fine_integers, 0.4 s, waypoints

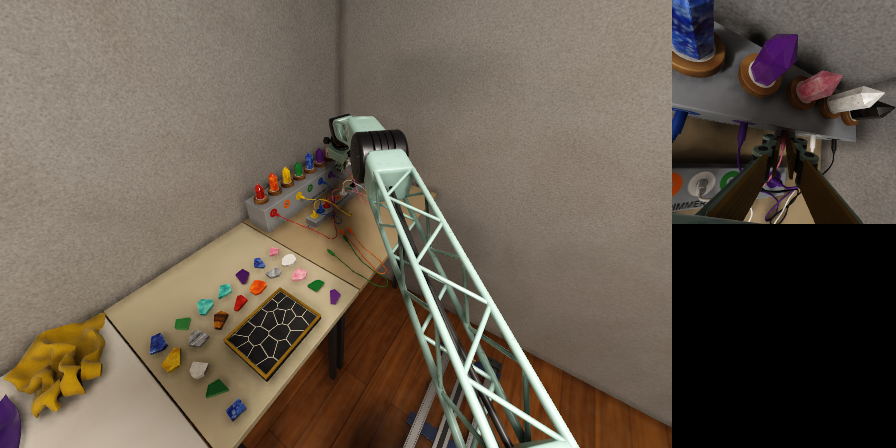R 1315 131 104, 57 -5 -82, 68 -54 50, 11. Base. Head -2 40. Camera 65 206 774, 77 -3 -64, -4 -100 0
131464,13080,10373,24025,12862,7143,1059,0,0,0,-361,6968

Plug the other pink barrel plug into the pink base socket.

131452,13172,10454,24041,12909,7429,2188,15,4,17,-355,6969
